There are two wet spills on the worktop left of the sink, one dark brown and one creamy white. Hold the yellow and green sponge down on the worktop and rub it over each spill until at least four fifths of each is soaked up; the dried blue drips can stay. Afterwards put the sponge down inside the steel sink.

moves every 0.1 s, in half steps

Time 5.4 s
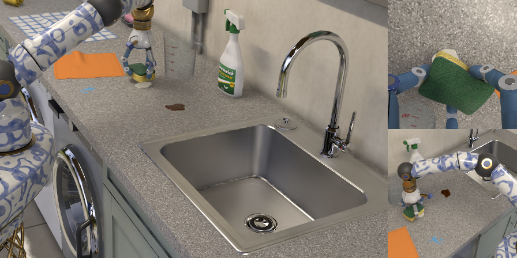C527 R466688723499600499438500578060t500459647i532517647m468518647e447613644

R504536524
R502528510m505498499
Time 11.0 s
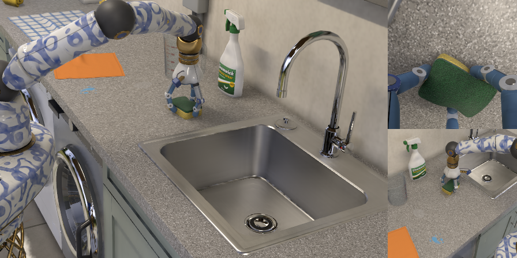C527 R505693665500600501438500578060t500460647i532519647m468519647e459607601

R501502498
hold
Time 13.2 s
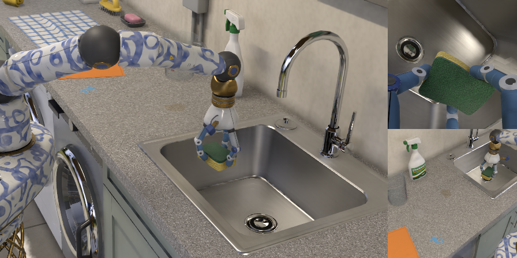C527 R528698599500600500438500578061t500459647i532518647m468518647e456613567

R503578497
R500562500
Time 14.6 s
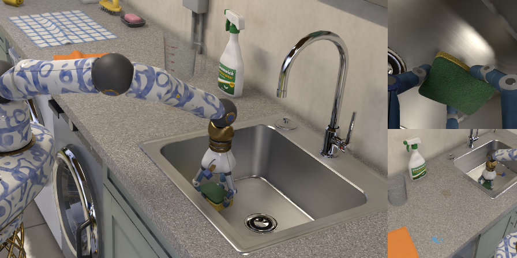C527 R528729599500600500438500578061t500459647i532518647m468518647e462629567

R499540502
R499528502
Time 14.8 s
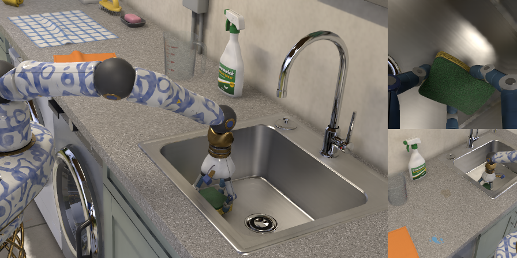C527 R528733599500600500438500578061t500459647i532518647m468518647e463632567

R500516500
R500508500
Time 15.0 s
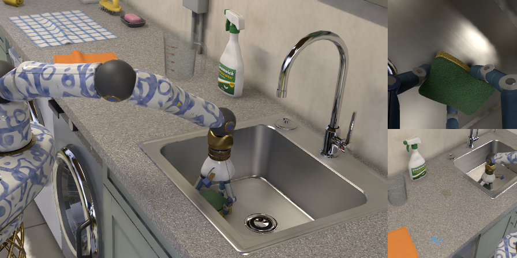C527 R528734599500600500438500578061t500459647i532518647m468518647e463633567

hold
hold
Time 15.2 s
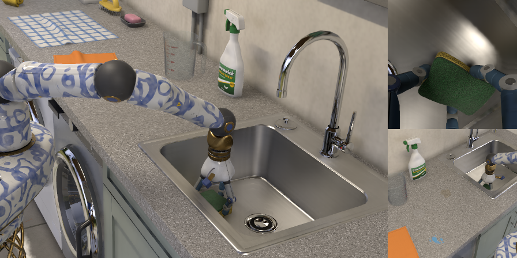C527 R528735599500600500438500578061t500459647i532518647m468518647e463633567

hold
R500496500t500499501i499499501m501500501
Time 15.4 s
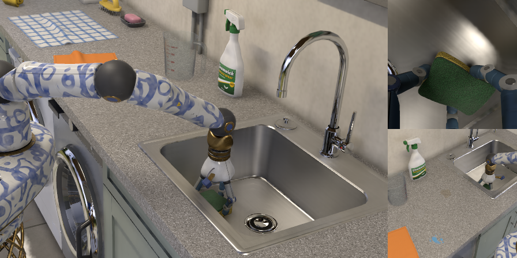C527 R528734599500600500438500578061t500459647i532518647m468518647e463633567

R500492500t500483504i515509504m486509504
R500488500t500466501i531518501m468519501
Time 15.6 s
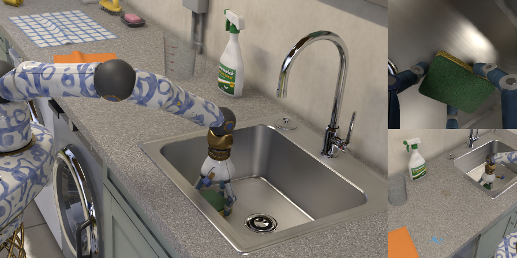C527 R528733599500600500438500578081t500448650i541523651m459523650e463633567

R500482500t500465497i534520497m466520497
R500466500t500478496e494476501
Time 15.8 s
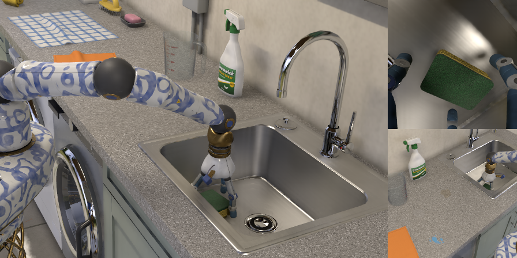C527 R528731599500600500438500578133t500424648i564537649m436537649e463632567

R498450499t500490498e492464501
R498432499
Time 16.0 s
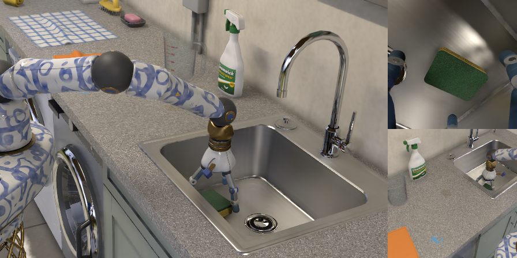C527 R528725599500600500438500578142t500418647i570540647m430540647e462628567

R500420500t500498500
R500410500t500500499i501501500
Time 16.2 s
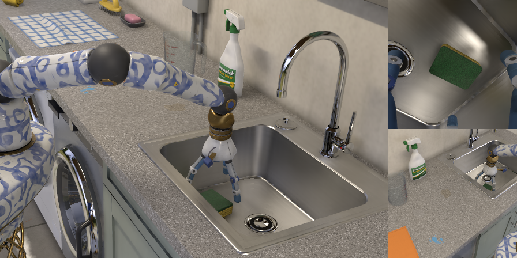C527 R528716599501600500438500578142t500417647i570540647m430541646e460623566

R500406500
R500406500
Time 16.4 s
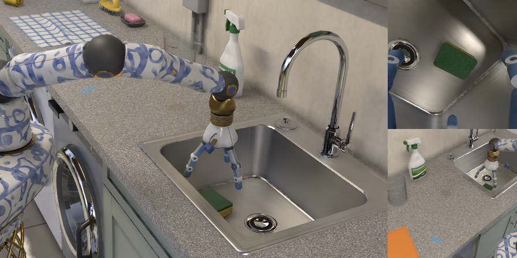C527 R528706599501600500438500578142t500418646i571541647m430541646e458618566

R497408500
R487408500
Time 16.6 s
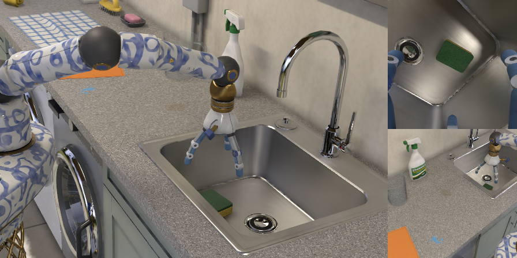C527 R527697599501600500438500578142t500418646i571541647m430541646e456614566

R477410499
R467422499e464448499
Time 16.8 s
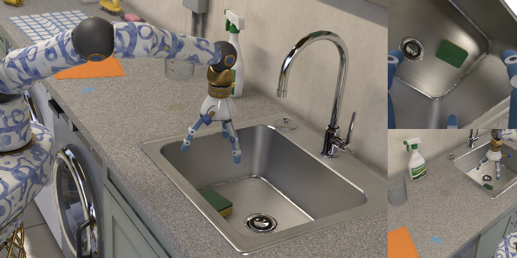C527 R525687599501600500438501578142t500418646i571541647m430541646e453609566

R464434499
R466448501
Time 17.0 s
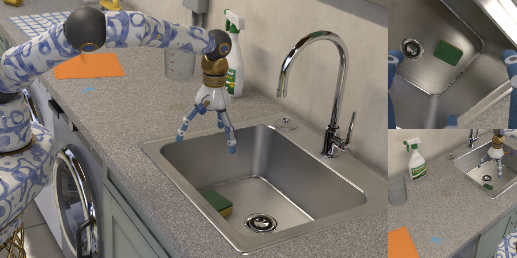C527 R521681599501600500438501578142t500418646i571541647m430541646e448603566

R473462501
R484480500
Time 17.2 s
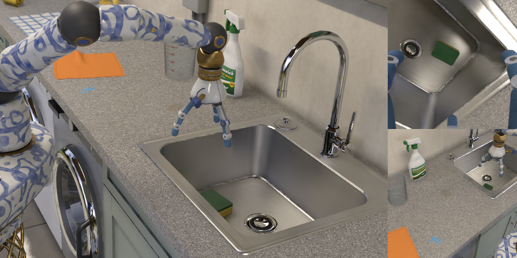C527 R518677599501600500438501578142t500418646i571541647m430541646e445600565

hold
hold
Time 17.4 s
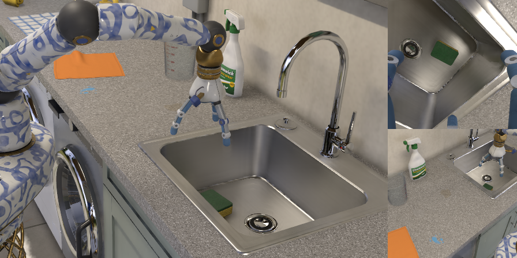C527 R518677598500600500438500578142t500418646i571541647m430541646e445599565

hold
hold
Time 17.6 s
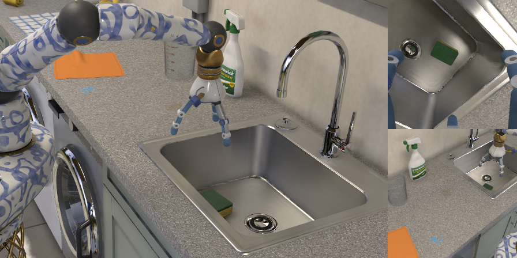C527 R518677599500600500438500578142t500418646i571541647m430541646e445599565

hold
hold
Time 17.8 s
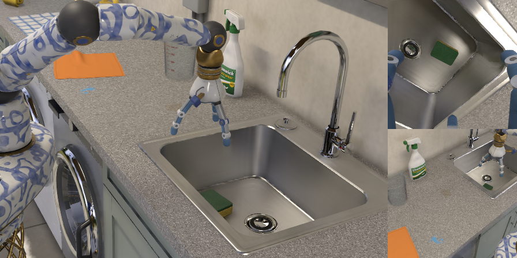C527 R518677599500600500438500578142t500418646i571541647m430541646e445599565

hold
hold
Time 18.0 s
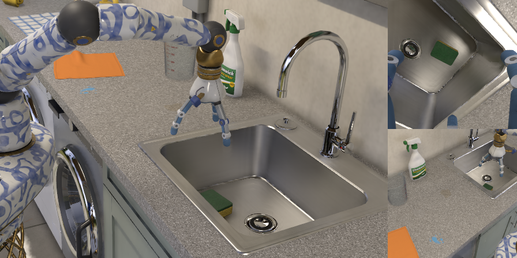C527 R518677599500600500438500578142t500418646i571541647m430541646e445599565

hold
hold
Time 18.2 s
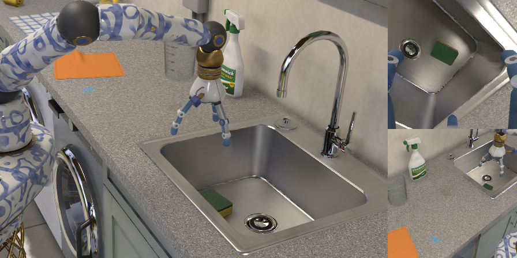C527 R518677599500600500438500578142t500418646i571541647m430541646e445599565

hold
hold
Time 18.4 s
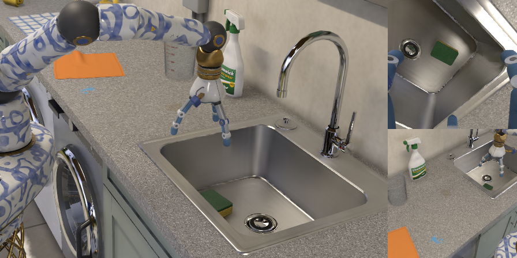C527 R518677599500600500438500578142t500418646i571541647m430541646e445599565

hold
hold
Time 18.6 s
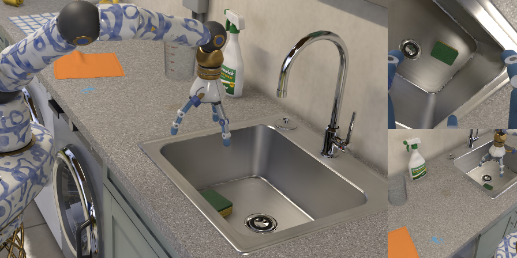C527 R518677599500600500438500578142t500418646i571541647m430541646e445599565

done
